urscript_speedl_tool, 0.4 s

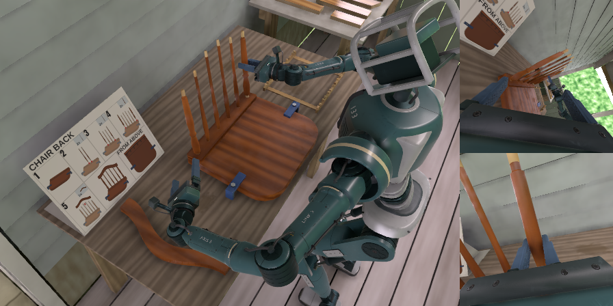R 63 1005 1262, -88 11 47, 47 1 88, 24. L -126 1005 731, -2 8 100, 57 -82 8, 110. Base. Camera 1951, 1 78 63, 100 -1 0

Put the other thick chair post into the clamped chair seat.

speedl(in_tool([-0.022, -0.001, 0.000, 0.00, 0.00, 0.00]), a=5) # right
rq_move(254) # right
speedl(in_tool([0.000, 0.000, 0.000, 0.00, 0.00, 0.00]), a=5) # left
rq_move(0) # left
set_base([0.000, 0.000, 0.000])
